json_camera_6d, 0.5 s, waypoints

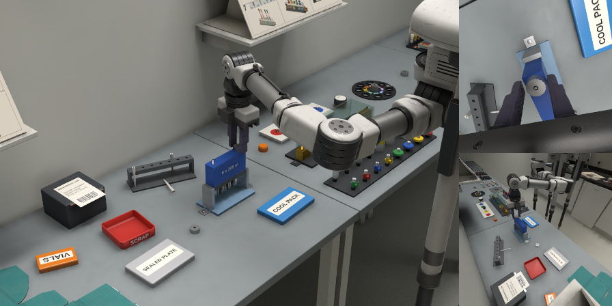R 22 -21 1787, 0 86 51, 63 40 -67, 32. Base. Camera 1038, 0 -86 -51
{"arm": {"position": [0.022, -0.021, 1.787], "rotation": [0.779, -0.321, 0.538, 0.626, 0.397, -0.671], "gripper": 0.032}, "base": [0.000, 0.000, 0.000]}

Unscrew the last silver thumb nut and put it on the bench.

{"arm": {"position": [0.022, -0.020, 1.787], "rotation": [0.869, 0.250, -0.428, -0.495, 0.445, -0.746], "gripper": 0.019}, "base": [0.000, 0.000, 0.000]}
